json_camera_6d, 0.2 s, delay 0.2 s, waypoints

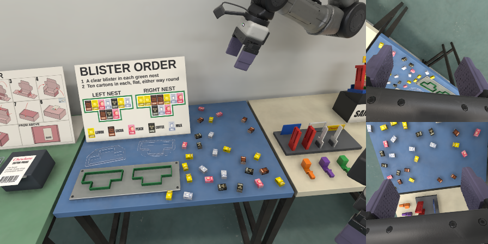R 159 -189 618, -32 75 58, -6 -63 78, 94. L 248 127 276, 6 78 63, -78 43 -45, 94. Base. Camera 576, -6 -77 -63
{"right": {"position": [0.159, -0.189, 0.618], "rotation": [-0.947, -0.210, -0.245, -0.061, -0.628, 0.775], "gripper": 0.094}, "left": {"position": [0.248, 0.127, 0.276], "rotation": [0.621, 0.462, -0.632, -0.781, 0.430, -0.453], "gripper": 0.094}, "base": [0.000, 0.000, 0.000]}

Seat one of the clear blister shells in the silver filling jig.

{"right": {"position": [0.159, -0.189, 0.618], "rotation": [-0.947, -0.209, -0.245, -0.061, -0.628, 0.776], "gripper": 0.094}, "left": {"position": [0.248, 0.127, 0.275], "rotation": [0.625, 0.459, -0.631, -0.778, 0.434, -0.454], "gripper": 0.094}, "base": [0.005, 0.000, -0.039]}
